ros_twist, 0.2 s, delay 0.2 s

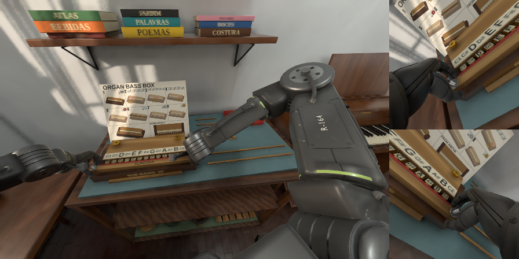R 450 -160 73, 0 0 -100, 96 -27 0, 31, tips 12 18 104, 20 62 105, 5 62 105, -9 34 50, -19 34 46. L 555 205 74, 0 0 -100, -96 26 0, 32, tips 12 -18 104, 20 -62 105, 5 -62 105, -8 -35 51, -18 -33 46. Base. Head -24 40. Camera 131 -34 519, 70 -31 -64, -41 -91 0

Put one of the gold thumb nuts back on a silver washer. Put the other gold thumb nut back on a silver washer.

right_twist: {linear: {x: 0.026, y: 0.002, z: 0.106}, angular: {x: 0.00, y: 0.01, z: 0.13}}
right_gripper: {position: 0.035}
right_thumb: {thumb_x: 0.000, thumb_y: 0.000, thumb_z: 0.000}
right_index: {index_x: 0.000, index_y: 0.000, index_z: 0.000}
right_middle: {middle_x: 0.000, middle_y: 0.000, middle_z: 0.000}
right_ring: {ring_x: 0.001, ring_y: -0.001, ring_z: 0.007}
right_little: {little_x: 0.000, little_y: 0.000, little_z: 0.000}
left_twist: {linear: {x: 0.018, y: -0.014, z: 0.107}, angular: {x: 0.00, y: 0.00, z: 0.07}}
left_gripper: {position: 0.036}
left_thumb: {thumb_x: 0.000, thumb_y: 0.000, thumb_z: 0.000}
left_index: {index_x: 0.000, index_y: 0.000, index_z: 0.000}
left_middle: {middle_x: 0.000, middle_y: 0.000, middle_z: 0.000}
left_ring: {ring_x: 0.000, ring_y: 0.002, ring_z: 0.007}
left_little: {little_x: 0.000, little_y: 0.000, little_z: 0.000}
cmd_vel: {linear: {x: 0.000, y: 0.000}, angular: {z: 0.00}}
head: {pan: 0.00, tilt: 0.00}
